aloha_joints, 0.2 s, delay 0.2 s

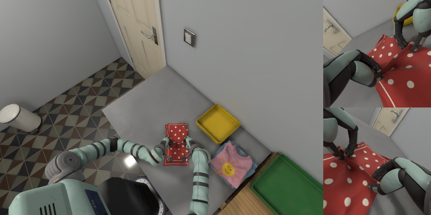R joints 69 20 -59 53 108 -51 -12, 586 44 14, -15 24 -96, 54 83 13, 14, tips 13 28 104, 18 53 105, 3 55 105. L joints 38 21 -45 105 34 -125 139, 510 106 14, 25 -10 -96, -74 -66 -12, 1, tips 14 -36 101, 17 -48 104, 4 -50 104. Torso joints 233. Base. Camera 394 -127 983, 22 43 -88, 78 -61 -11
[0.657, 0.361, -0.777, 1.826, 0.586, -2.174, 2.419, 0.01, 0.014, -0.036, 0.101, 0.017, -0.048, 0.104, 0.004, -0.050, 0.104, 1.204, 0.354, -1.035, 0.927, 1.889, -0.895, -0.218, 0.17, 0.013, 0.028, 0.104, 0.018, 0.053, 0.105, 0.003, 0.055, 0.105, 0.233, 0.000, 0.000, 0.000]

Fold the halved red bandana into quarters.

[0.651, 0.352, -0.778, 1.831, 0.581, -2.185, 2.424, 0.00, 0.016, -0.052, 0.094, 0.017, -0.035, 0.099, 0.004, -0.043, 0.101, 1.194, 0.371, -1.037, 0.952, 1.884, -0.893, -0.209, 0.00, 0.013, 0.039, 0.102, 0.017, 0.046, 0.103, 0.003, 0.049, 0.104, 0.233, 0.000, 0.000, 0.000]
